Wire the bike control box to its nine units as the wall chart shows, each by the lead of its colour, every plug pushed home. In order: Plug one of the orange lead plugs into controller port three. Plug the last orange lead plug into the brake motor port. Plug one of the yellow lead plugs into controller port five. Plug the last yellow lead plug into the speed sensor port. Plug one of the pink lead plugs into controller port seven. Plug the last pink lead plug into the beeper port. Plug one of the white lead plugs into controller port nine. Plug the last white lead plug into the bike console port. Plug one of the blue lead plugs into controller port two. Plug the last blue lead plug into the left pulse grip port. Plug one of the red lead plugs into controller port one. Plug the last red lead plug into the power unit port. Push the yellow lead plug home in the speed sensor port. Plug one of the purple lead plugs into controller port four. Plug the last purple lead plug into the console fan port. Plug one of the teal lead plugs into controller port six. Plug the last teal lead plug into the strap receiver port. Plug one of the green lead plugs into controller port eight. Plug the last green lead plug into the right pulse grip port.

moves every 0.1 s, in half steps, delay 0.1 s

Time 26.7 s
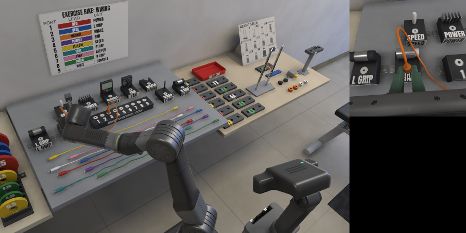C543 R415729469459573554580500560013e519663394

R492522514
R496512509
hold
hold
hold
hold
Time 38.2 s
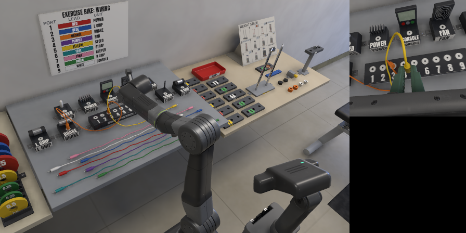C543 R469720505461576552583504556011e542656399

R491542527506498500500
R492524514
R494514509
hold
hold
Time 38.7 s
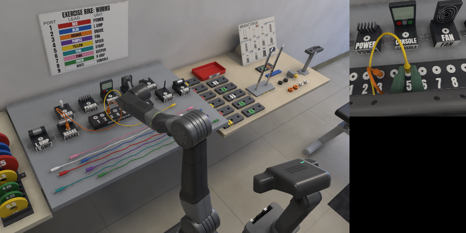C543 R467731512460573555581500559011e537659406

hold
hold
R501500498
R499500497
hold
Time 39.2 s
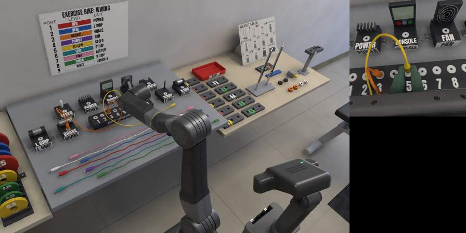C543 R467731512459573555581500559011e537659406

hold
hold
R503504499
R503508499
R501510498
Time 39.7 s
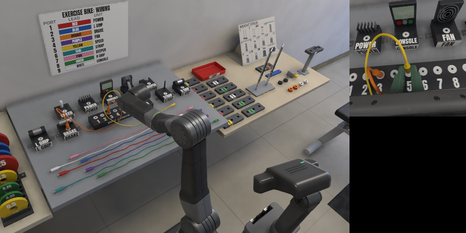C543 R467732512459573555581500559011e537659406

R501512498
R501512498
R503514499
R503514497
hold
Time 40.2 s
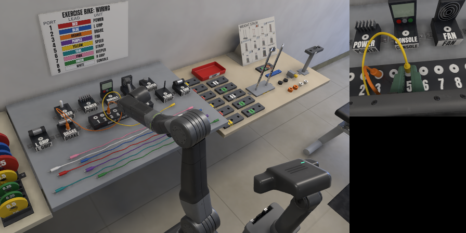C543 R467734512459572555581500559011e537659406

hold
hold
hold
R502510496
R502516496
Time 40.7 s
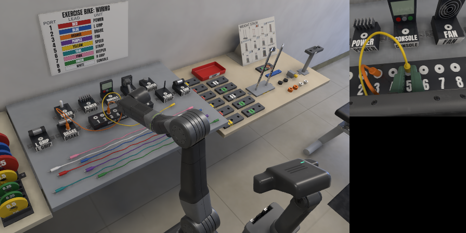C543 R467735512459572556581500559011e537659407

R501522498
R501524498
R501524498
hold
R501506498
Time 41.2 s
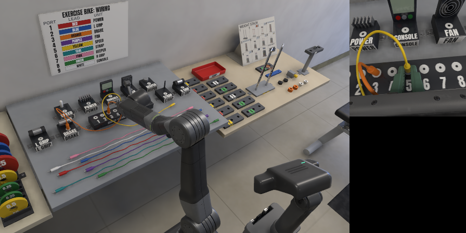C543 R467737512459571556581500559011e536659407

R501498498
R501496498
hold
hold
hold
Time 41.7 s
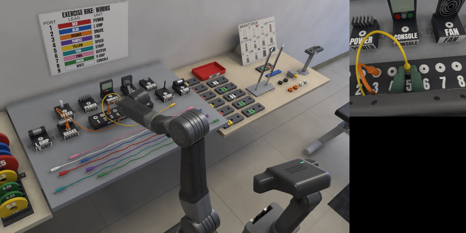C543 R467737512460573555581500559011e536660407

R501496498500498500510
R501496498502498501508
R501496498502500501500
hold
R503496497
R507490492
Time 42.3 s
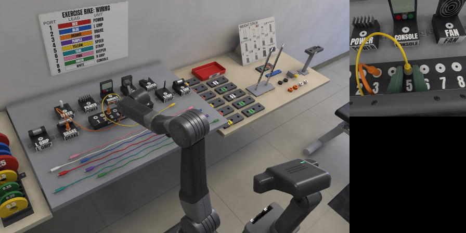C543 R467736512459573555580500559019e536659407

R512482486
R520468473499494491500
R529456462499488482500
R533448455496480472500
R537446452496474462500
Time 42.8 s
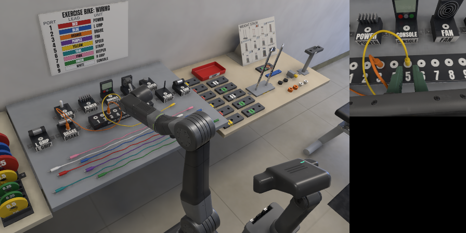C543 R472728505463577552576493565019e543656400

R538446451496470457500
R539446453496470457500
R542448461496470457500
R544456472495468455500
R549474501495468455500
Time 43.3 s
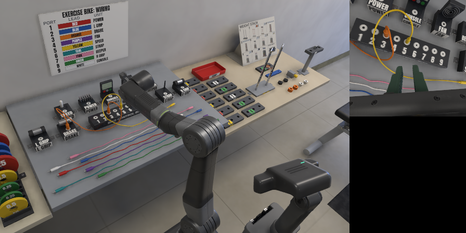C543 R483714494483589542547470583019e546655394

R556492527497470455500
R561502547497470455500
R562506555496470457500
R563508558496470457500
R563508558497470455500
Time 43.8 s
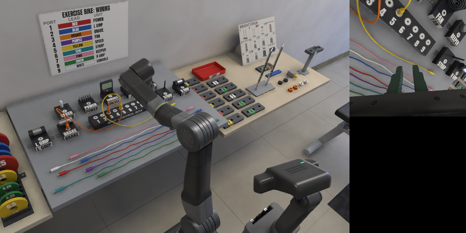C543 R499713504510592537505463593019e540658405

R560514555498470456500
R555522551498470456500
R547536543498468456500
R542552539497468455500
R540558534497470455500
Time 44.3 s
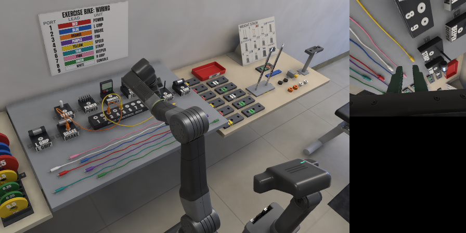C543 R514720518536584541463472589019e535662415

R537560532498470458500
R534558533499470461500
R531554530498472462500
R523542522498478469500
R515526515499486480500
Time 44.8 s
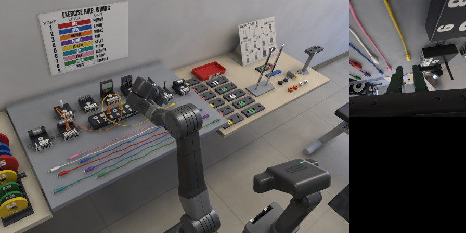C543 R523736528553568551433496574019e532666422

R509512506501494492500
hold
hold
R501496498500500500500
hold
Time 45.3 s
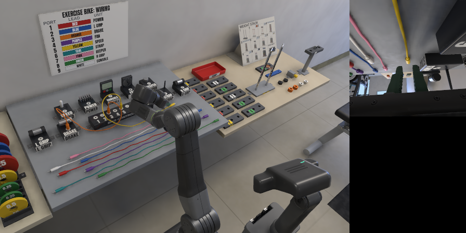C543 R525738529555564554430500571019e532667423

R502500501
R510504508498500504500
R519508516495500507500
R530516527493500508500
R532520533490500509500
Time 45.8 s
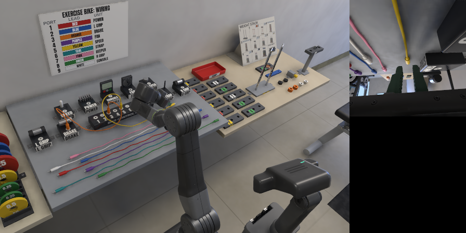C543 R528740532552567552430499571019e533668426

R527520524493500508500
R514518512
R507516505
R504512502
R503506499
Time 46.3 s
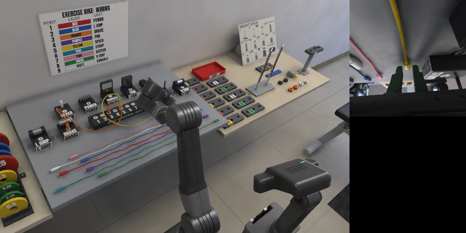C543 R532745537550572549430500571019e534669430

R501502498
hold
hold
R501498498500500500481
hold
hold
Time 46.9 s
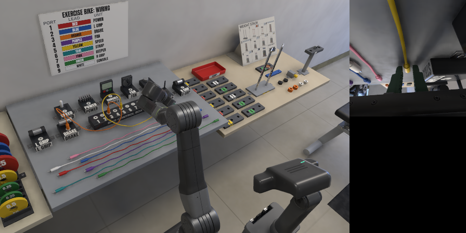C543 R533746538550572549430500571019e534670430

hold
hold
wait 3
R499492497499500502500
R496484498500502504500
R487472501501510513500
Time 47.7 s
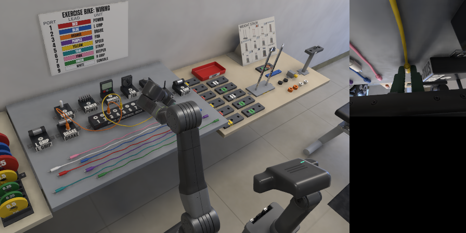C543 R532745538549573549430499572010e534669430

R477464504501518524500
R470460505502524533500
R465458507504530538500
R462456508503532540500
R462456508503530540500
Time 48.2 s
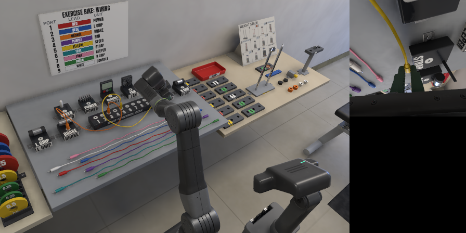C543 R525735539537584541450480585010e534670430

R460454508503530540500
R458454502503530540500
R451452487505528536500
R445448467503526534500
R435442443502522531500
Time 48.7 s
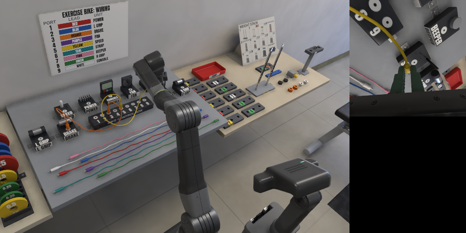C543 R510721537513592536490465593010e534669429

R428442427501520529500
R424442421502520527500
R420448422502520527500
R410460429502520527500
R403474437502520527500
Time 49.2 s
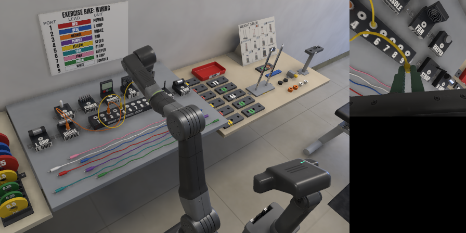C543 R488707517495592538518464591010e534662414

R395486440501520529500
R390488442501520529500
R389490444501520529500
R388492446501520529500
R391490445501518529500
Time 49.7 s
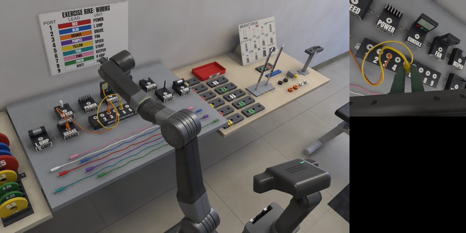C543 R461704503481589541542470585010e530661408

R390492446503518529500
R390498457504520528500
R390508472502520527500
R388522493501520529500
R390532509503520529500
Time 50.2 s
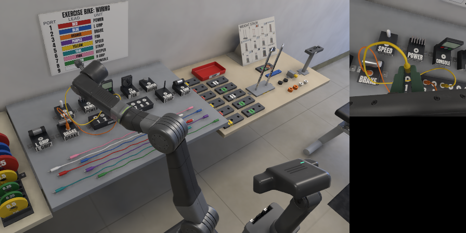C543 R426706492466580549566484573010e517666405

R396542518504520528500
R407550522503518525500
R432568524502514522500
R457580526503512519500
R478574521504508512500
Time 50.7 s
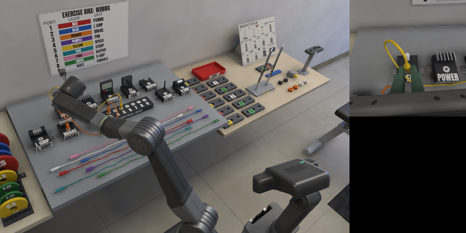C543 R403723498458571556579498561010e502676410

R491562516501504507500
R500538511
R502518505
R501504503
R502500501
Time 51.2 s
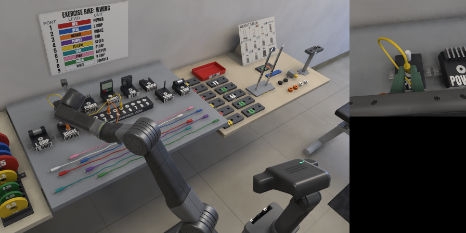C543 R401733500457570557580501560010e499678412

hold
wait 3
R504498502
hold
R504496502
hold
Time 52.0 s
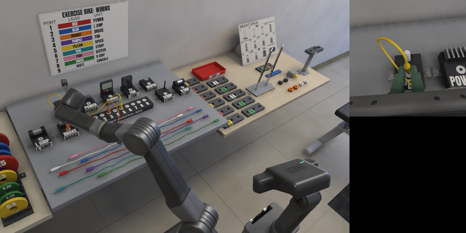C543 R401733500457570557580500560010e499679412

R503498499
hold
R504500500
R506506502
R503508499
R497508490
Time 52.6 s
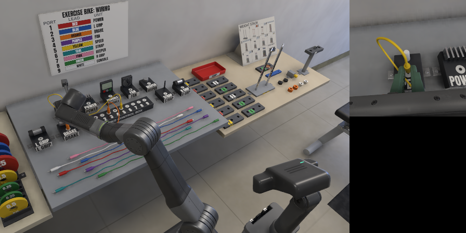C543 R402734501457570557580500560010e499679412

R492504482
R488500478
R488498478
R492498484
R501496498
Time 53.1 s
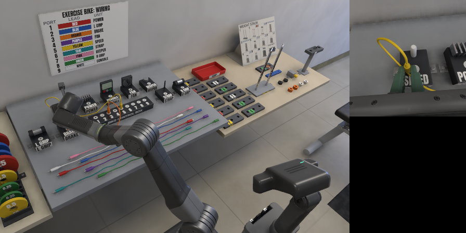C543 R399735496457570557580500560010e498679410

R513494516
R519492523
R516490519
R512490513
hold
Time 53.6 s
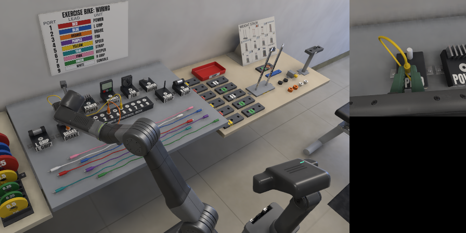C543 R401734499457570557580501560010e499679411

hold
hold
R503502499
R503506499
R502510501
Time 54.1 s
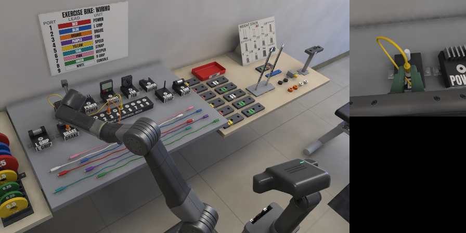C543 R402734500457570557580500560010e499678412

R502512501
R503512499
R503510499
R503508499
hold
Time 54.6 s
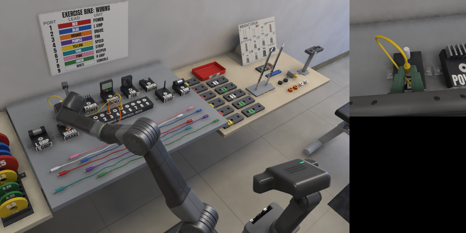C543 R401736500457569558580500560010e499679412

hold
R503512499
R503520499
R503522499
R503524499
R503524499
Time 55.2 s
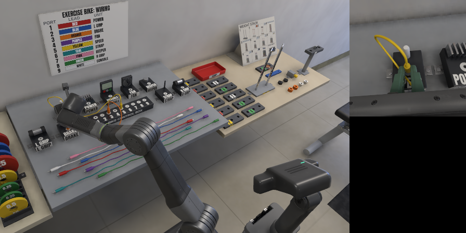C543 R402737500456568558580501560010e499679412

hold
R501506498
R501498498
R501496498
hold
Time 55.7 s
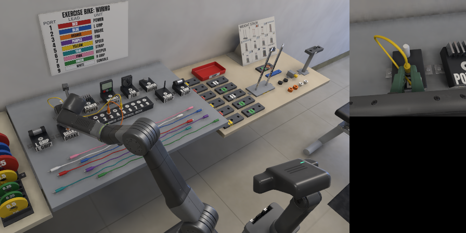C543 R402738500457569558580501560010e499679412

hold
R503494499501500503510
R503494499501500503509
R503494499500500500500
hold
hold
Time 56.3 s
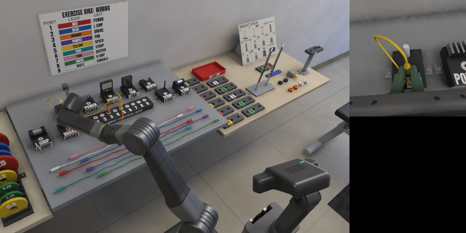C543 R402738500457570557580501560010e499679412

R503500499
R503498497
R508490490
R516472481501498498500
R525452469499494491500
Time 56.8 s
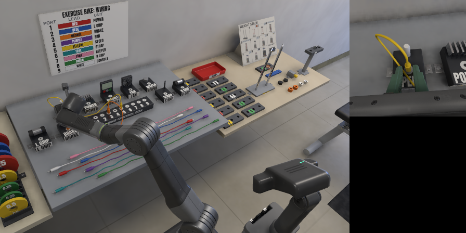C543 R402737499457570557580500560019e501677411

R533430462498490484500
R536414454495484474500
R543414457494480467500
R555424466495478465500
R575446485495478464500
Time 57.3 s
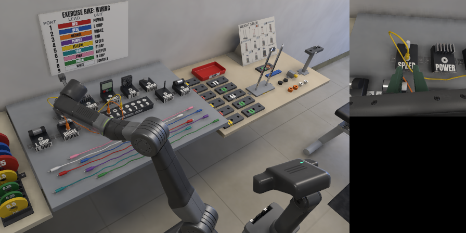C543 R412716488466580550569486571019e508670405

R598474508495476464500
R613494525494476463500
R622504535494478463500
R624508535494478463500
R626510536494476461500
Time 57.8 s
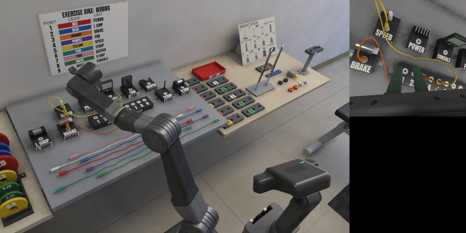C543 R437712491483590541547471584019e516667407

R626508536496476462500
R625508538495478464500
R626508536495478464500
R625508538494478461500
R625506538494478461500
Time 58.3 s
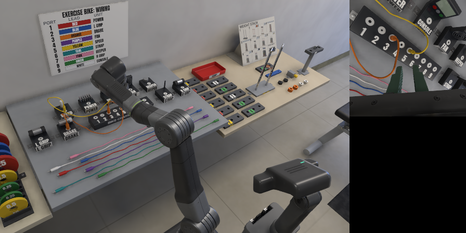C543 R471714502506593535515464592019e526663410

R625506538496476462500
R627506537496476462500
R625506538496478462500
R622506539496478462500
R622504539496476462500
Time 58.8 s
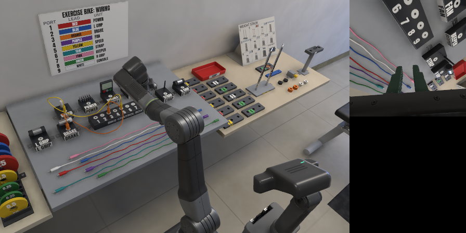C543 R505716512531588535481469593019e534662413

R617512537495476464500
R604526532497478466500
R586540527498480467500
R571554522498482469500
R561564521497482471500
